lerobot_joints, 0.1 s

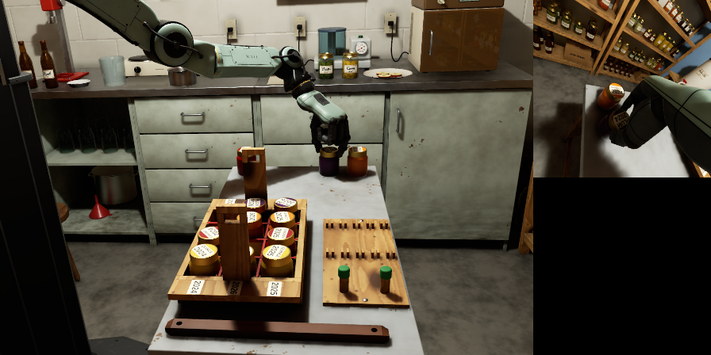R joints -57 42 39 -37 -72 80, 550 521 73, 0 0 -100, 97 -25 0, 28, tips 20 23 148, 20 88 150, 8 52 89, -13 49 79. Torso joints 749. Base. Camera 952 -715 531, -40 83 -38, 91 42 -5
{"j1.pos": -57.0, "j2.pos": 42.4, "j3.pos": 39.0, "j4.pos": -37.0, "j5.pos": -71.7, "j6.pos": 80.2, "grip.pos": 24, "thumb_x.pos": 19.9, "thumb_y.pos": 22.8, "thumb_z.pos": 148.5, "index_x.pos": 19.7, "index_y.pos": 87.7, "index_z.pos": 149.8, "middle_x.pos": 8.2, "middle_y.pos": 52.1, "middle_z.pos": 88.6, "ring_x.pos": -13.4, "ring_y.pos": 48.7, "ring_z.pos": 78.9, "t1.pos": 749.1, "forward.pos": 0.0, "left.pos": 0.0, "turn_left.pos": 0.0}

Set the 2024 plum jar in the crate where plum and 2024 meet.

{"j1.pos": -57.0, "j2.pos": 42.4, "j3.pos": 39.2, "j4.pos": -37.0, "j5.pos": -71.8, "j6.pos": 80.2, "grip.pos": 9, "thumb_x.pos": 21.9, "thumb_y.pos": 49.8, "thumb_z.pos": 142.5, "index_x.pos": 23.7, "index_y.pos": 61.7, "index_z.pos": 142.7, "middle_x.pos": 8.2, "middle_y.pos": 52.1, "middle_z.pos": 85.2, "ring_x.pos": -13.4, "ring_y.pos": 48.7, "ring_z.pos": 74.9, "t1.pos": 749.1, "forward.pos": 0.0, "left.pos": 0.0, "turn_left.pos": 0.0}
